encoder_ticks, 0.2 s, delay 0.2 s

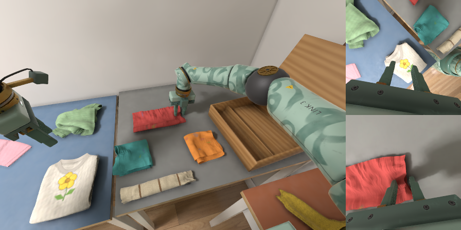R joints 96 18 -110 50 -98 81 7, 639 -174 18, 0 8 -100, -1 -100 -8, 30. L joints 113 59 -93 116 132 -106 31, 464 249 204, 8 -8 -99, -86 -50 -3, 40. Torso joints 267. Base. Head -14 46. Camera 174 -20 503, 68 -17 -72, -25 -97 0
3144,2249,798,2621,931,2975,2131,30,3339,2715,988,3370,3546,841,2405,40,267,0,0,2048,1884,2568

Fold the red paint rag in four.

3129,2249,806,2610,936,2959,2125,26,3337,2714,988,3367,3546,841,2403,40,267,0,0,2048,1886,2569
